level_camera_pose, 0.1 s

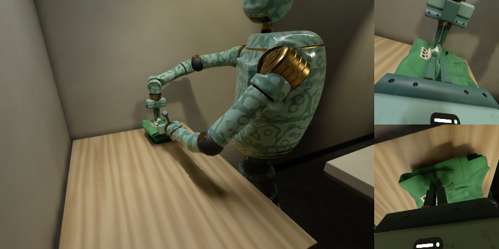R -181 455 1130, 2 100 -4, 90 -1 43, 5. L -137 450 1033, -42 20 89, 90 -4 44, 8. Base. Camera 560, 0 40 92, 100 0 0
R455614532502600496590499543005 L466613508458520589590496544008 B500500500

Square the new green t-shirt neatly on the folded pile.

R454611532506600497590496543004 L465610508458520588589489545005
